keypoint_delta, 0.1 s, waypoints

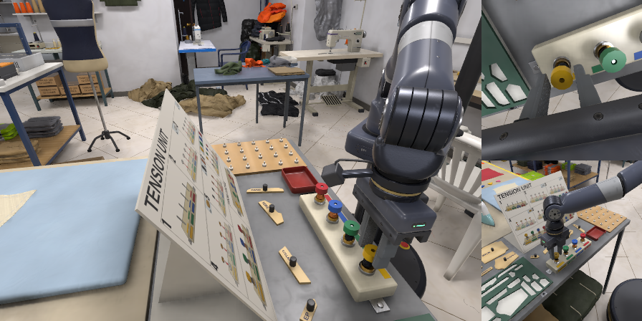R 207 340 297, 0 100 0, -12 0 99, 33. Base. Camera 419, -1 50 87, 100 2 0

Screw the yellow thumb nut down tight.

R499500499539501526462501477 B500500500
